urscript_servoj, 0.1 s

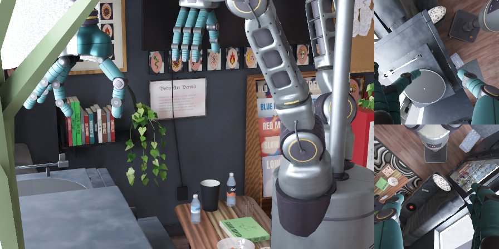R joints -31 12 16 85 -17 98 -44, 452 27 379, 0 0 -100, 0 100 0, 202, tips 0 -119 232, 37 116 235, 0 116 235, -37 116 235. L joints 18 8 0 77 -19 89 -3, 551 541 269, -2 -1 -100, -96 -27 2, 115, tips 0 81 232, 37 -164 206, 0 -62 234, -37 -164 206. Torso joints 406. Camera -424 1817 641, 45 -86 -26, -89 -46 0
servoj([-0.5340, 0.2008, 0.2812, 1.4869, -0.2976, 1.7153, -0.7601]) # right
rq_move(0) # right
set_thumb([0.000, -0.119, 0.232]) # right
set_index([0.037, 0.116, 0.235]) # right
set_middle([0.000, 0.116, 0.235]) # right
set_ring([-0.037, 0.116, 0.235]) # right
servoj([0.3061, 0.1436, -0.0069, 1.3435, -0.3243, 1.5597, -0.0457]) # left
rq_move(109) # left
set_thumb([0.000, 0.081, 0.232]) # left
set_index([0.037, -0.164, 0.206]) # left
set_middle([0.000, -0.062, 0.234]) # left
set_ring([-0.037, -0.164, 0.206]) # left
set_torso([0.406])

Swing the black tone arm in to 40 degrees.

servoj([-0.5341, 0.2014, 0.2813, 1.4858, -0.2963, 1.7175, -0.7599]) # right
servoj([0.3215, 0.1904, 0.0111, 1.3254, -0.3372, 1.5163, -0.2861]) # left
rq_move(136) # left
set_thumb([0.000, 0.070, 0.232]) # left
set_middle([0.000, -0.050, 0.234]) # left
